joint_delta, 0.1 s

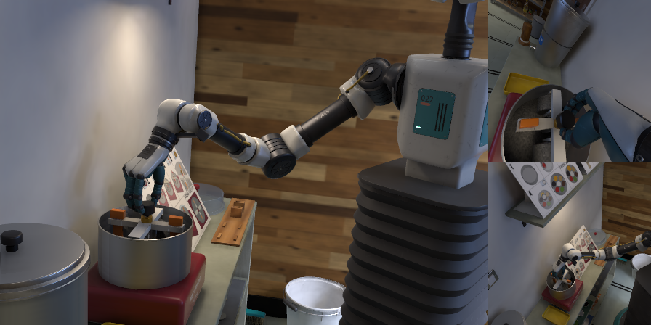R joints 33 34 87 38 -82 -6, 565 -434 254, 0 0 -100, 100 9 0, 28, tips 14 24 124, 25 68 125, 6 66 125, -10 43 56, -22 42 51. Torso joints 359. Base. Camera 1291 477 692, -73 -63 -27, -67 74 8

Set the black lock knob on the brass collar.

R490421527249467757485t504524493i497486496m500489496r500500500l501500500 B500500500
